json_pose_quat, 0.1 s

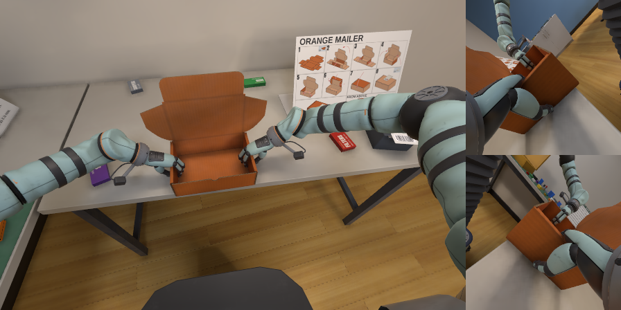R 490 -128 17, 0 21 -98, -3 98 21, 6, tips 13 30 103, 18 47 105, 4 49 104. L 482 108 16, 0 -20 -98, -3 98 -20, 5, tips 13 -31 104, 17 -48 104, 4 -49 105. Base. Head -8 49. Camera 113 -11 587, 59 -10 -80, -15 -99 1
{"right": {"position": [0.490, -0.128, 0.017], "rotation": [0.001, 0.015, -0.994, -0.104], "gripper": 0.006, "thumb": [0.013, 0.030, 0.103], "index": [0.018, 0.047, 0.105], "middle": [0.004, 0.049, 0.104]}, "left": {"position": [0.482, 0.108, 0.016], "rotation": [0.001, 0.015, -0.995, 0.102], "gripper": 0.005, "thumb": [0.013, -0.031, 0.104], "index": [0.017, -0.048, 0.104], "middle": [0.004, -0.049, 0.105]}, "base": [0.000, 0.000, 0.000], "head": [-0.148, 0.847]}

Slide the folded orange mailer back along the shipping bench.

{"right": {"position": [0.510, -0.128, 0.017], "rotation": [0.001, 0.011, -0.995, -0.104], "gripper": 0.000, "thumb": [0.014, 0.040, 0.100], "index": [0.017, 0.039, 0.102], "middle": [0.004, 0.047, 0.104]}, "left": {"position": [0.503, 0.108, 0.016], "rotation": [-0.002, 0.011, -0.995, 0.103], "gripper": 0.000, "thumb": [0.014, -0.044, 0.100], "index": [0.017, -0.042, 0.103], "middle": [0.004, -0.043, 0.103]}}
